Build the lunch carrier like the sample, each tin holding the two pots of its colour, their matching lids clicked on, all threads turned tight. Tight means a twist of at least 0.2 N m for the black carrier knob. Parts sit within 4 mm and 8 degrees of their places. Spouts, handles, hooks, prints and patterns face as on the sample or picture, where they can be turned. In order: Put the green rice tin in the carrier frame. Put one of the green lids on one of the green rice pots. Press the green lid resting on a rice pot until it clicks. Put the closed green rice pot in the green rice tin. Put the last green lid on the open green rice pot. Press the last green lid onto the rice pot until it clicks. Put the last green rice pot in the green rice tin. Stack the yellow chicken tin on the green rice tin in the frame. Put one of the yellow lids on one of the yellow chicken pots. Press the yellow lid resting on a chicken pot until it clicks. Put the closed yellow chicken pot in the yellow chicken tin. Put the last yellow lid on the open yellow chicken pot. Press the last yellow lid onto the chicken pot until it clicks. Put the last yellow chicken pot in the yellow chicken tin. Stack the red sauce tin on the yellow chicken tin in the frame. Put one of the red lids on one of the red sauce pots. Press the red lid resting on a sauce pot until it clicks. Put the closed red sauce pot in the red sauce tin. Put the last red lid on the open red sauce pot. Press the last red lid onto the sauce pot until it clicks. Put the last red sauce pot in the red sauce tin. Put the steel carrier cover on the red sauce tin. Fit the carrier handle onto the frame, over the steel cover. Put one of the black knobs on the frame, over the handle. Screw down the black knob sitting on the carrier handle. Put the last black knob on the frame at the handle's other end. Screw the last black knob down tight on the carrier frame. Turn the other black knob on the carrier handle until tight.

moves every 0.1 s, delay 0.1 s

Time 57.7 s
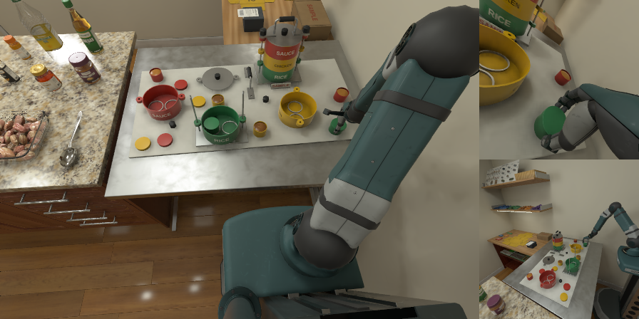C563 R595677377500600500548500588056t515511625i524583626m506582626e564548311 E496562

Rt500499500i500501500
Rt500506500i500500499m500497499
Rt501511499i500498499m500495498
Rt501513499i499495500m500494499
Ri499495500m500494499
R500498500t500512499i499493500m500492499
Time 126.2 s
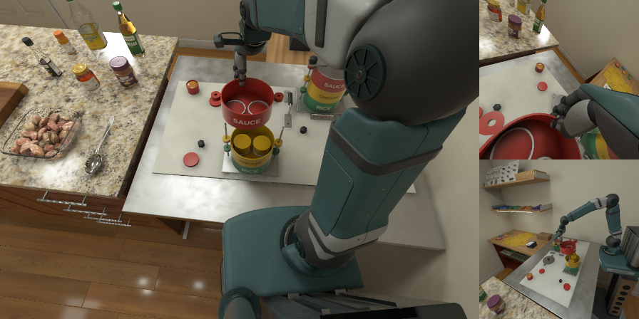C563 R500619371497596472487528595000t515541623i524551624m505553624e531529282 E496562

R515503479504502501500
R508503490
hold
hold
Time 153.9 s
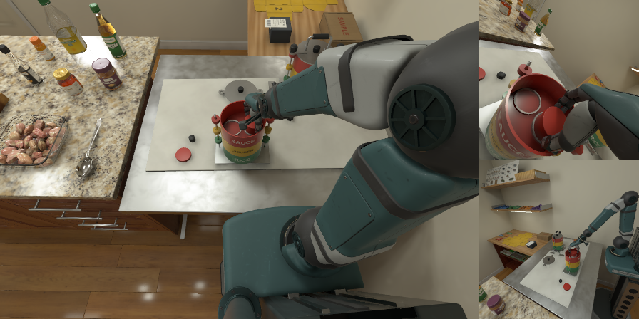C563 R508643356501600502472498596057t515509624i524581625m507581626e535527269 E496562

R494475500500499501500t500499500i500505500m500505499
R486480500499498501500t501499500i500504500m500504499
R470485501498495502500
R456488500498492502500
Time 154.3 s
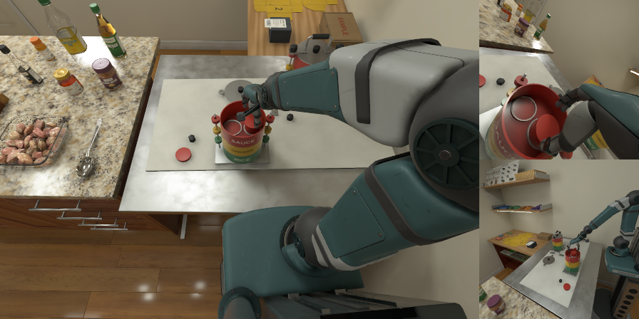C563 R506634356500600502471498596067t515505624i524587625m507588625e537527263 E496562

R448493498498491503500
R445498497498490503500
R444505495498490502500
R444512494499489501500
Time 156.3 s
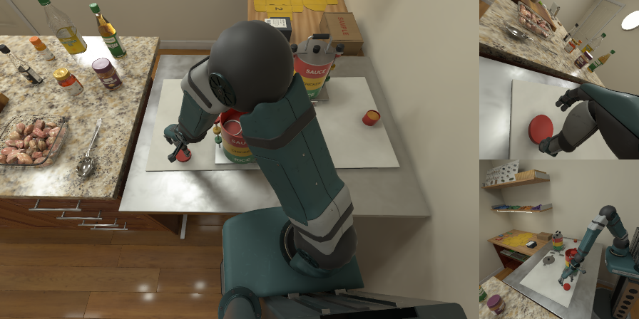C563 R443672349500600500429500571069t515505624i524588625m507589625e500545298 E496562

R500519500
R500525500
R500524500
R500519500
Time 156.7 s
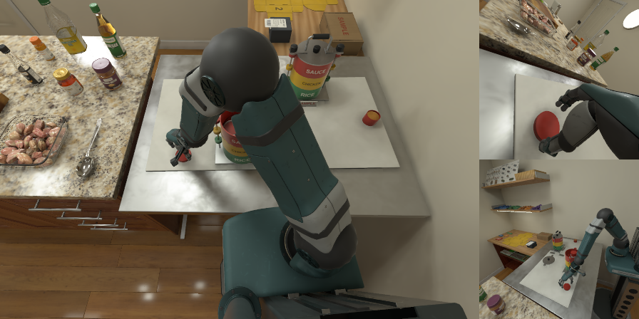C563 R443680349500600500429500571069t515505624i524588625m507589625e497548301 E496562

R500512500t500505500i499494500m499495500
R501507500
Rt500505500i500494500m500495500
R500501500t500504500i500495500m500495500
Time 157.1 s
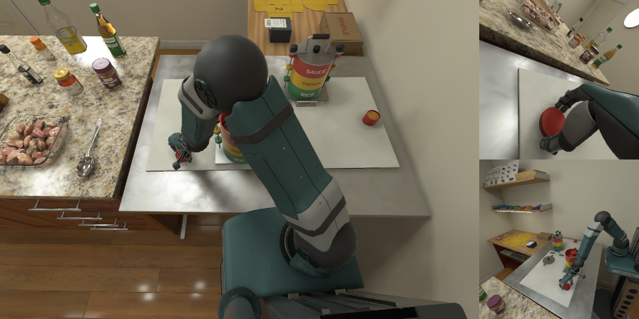C563 R443684349500600500429500571060t515509624i524583625m506585625e494552304 E496562

Rt500504500i500495500m500495500
Rt500499500i500499500m500495500
Rt500501500m500500501
Rt500507500i500498500m500499500
Rt500513499i500495500m500497499
Rt500513499i499494500m500496499
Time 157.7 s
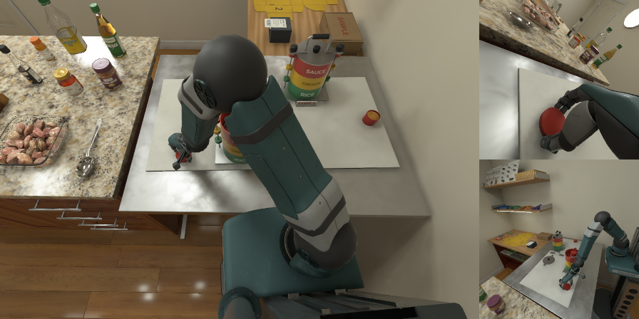C563 R443684349499600500429500571055t515510625i524580625m506581625e493552304 E496562

Rt501512499i499493499m500494499
R501497500t501512499i499492499m500493499
R501485501
R502471505500500499500
R508461516499503498500
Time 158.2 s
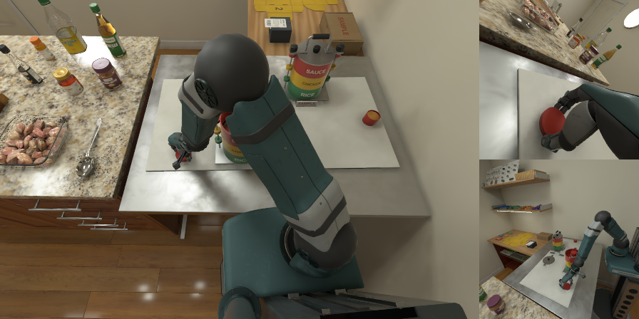C563 R443682349500600500429500571053t515511624i524580625m506580625e495551303 E496562

R514459528498506497500
R522465538497508496500
R528474544497509496500
R534483546497510496500
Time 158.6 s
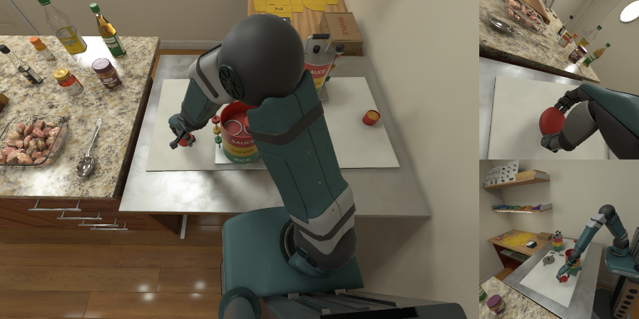C563 R448667359503600497434504575053t515511624i524580625m506580625e504543300 E496562

R539489545497511496500
R544494542497511497500
R548496538498511497500
R551498535499510498500
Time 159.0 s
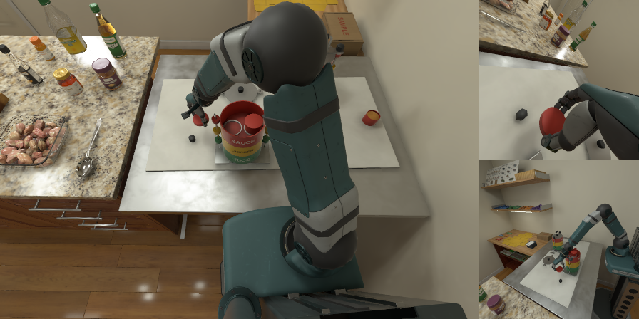C563 R463661376507599492447511584053t515511624i524580625m506580625e511544305 E496562

R553500531500511498500
R555501527500511499500
R557502523501511499500
R559502520502511499500
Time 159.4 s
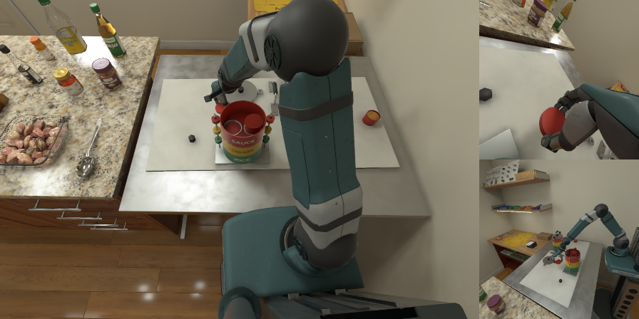C563 R484661388507599489460513591053t515511624i524580625m506580625e518544310 E496562

R560503516502511500500
R560503513503511500500
R560503510503512500500
R561502507504512500500
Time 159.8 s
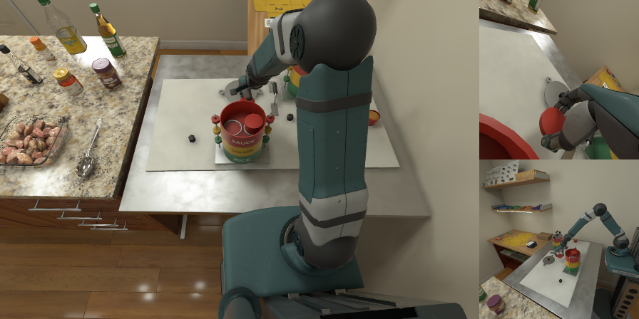C563 R507662395506599491475510596053t515511624i524580625m506580625e527544312 E496562

R562502505504512500500
R562503502504512500500
R562503501504512500500
R562502499505512499500
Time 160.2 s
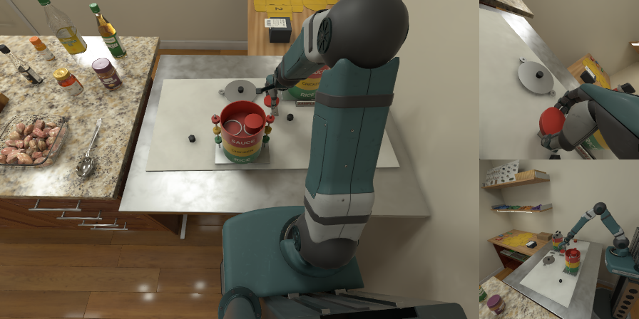C563 R531663397504600495493505600053t515511624i524580625m506580625e536544312 E496562

R562502498505512499500
R561502496506513499500
R561502495506513499500
R561501493506513499500
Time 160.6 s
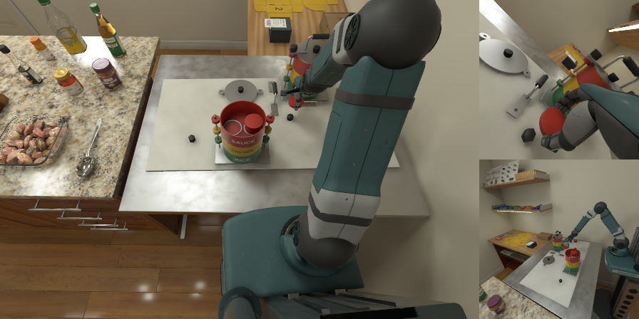C563 R556664396505600501510498599053t515511624i524580625m506580625e545544312 E496562

R561501492505513499500
R561501492506513499500
R561501492506513498500
R561501491506513498500
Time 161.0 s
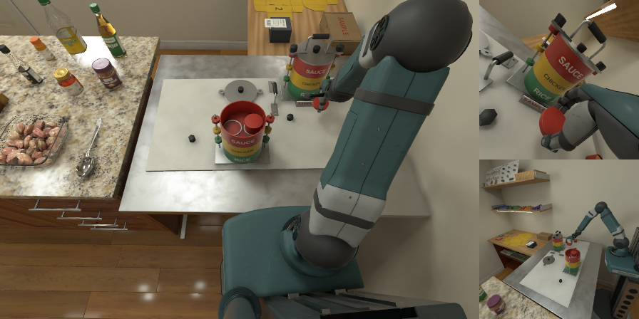C563 R580665394506599509529490595053t515511624i524580625m506580625e554545311 E496562

R561500490506512498500
R560500490506512498500
R560501490506512498500
R560500491506512498500
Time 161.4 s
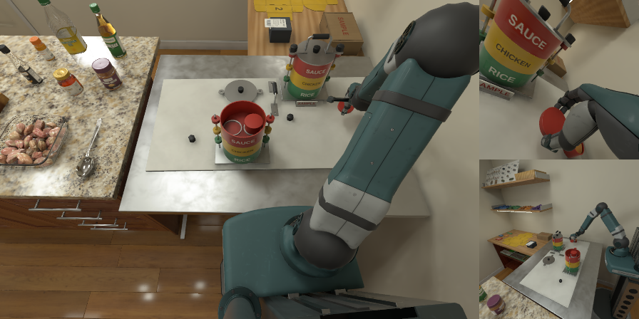C563 R604665390511598515545481587053t515511624i524580625m506580625e564547310 E496562

R558500490506512498500
R548500492506509498500
R536501494504507498500
R520501496
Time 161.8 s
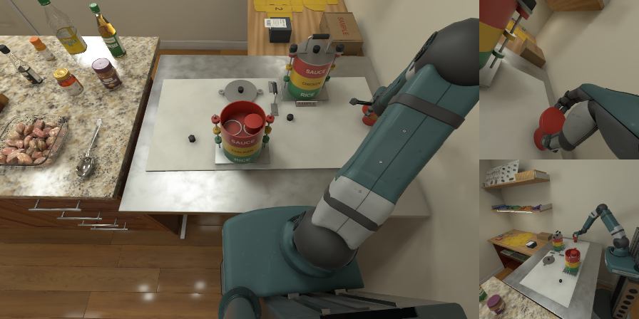C563 R626665387516596521558473577053t515511624i524580625m506580625e573551309 E496562

R508500498501501499500
hold
hold
hold
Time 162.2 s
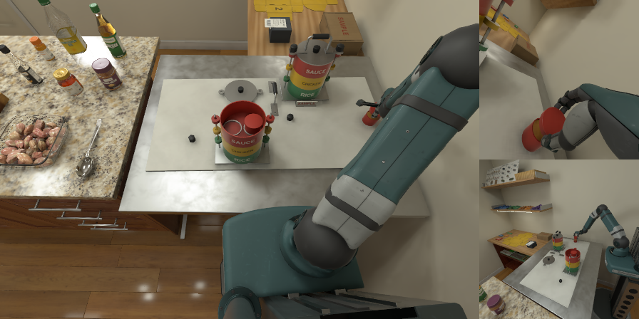C563 R632665386518596523560471575053t515511624i524580625m506580625e575553309 E496562

R501510500
R500519500
R500521500
R501515501
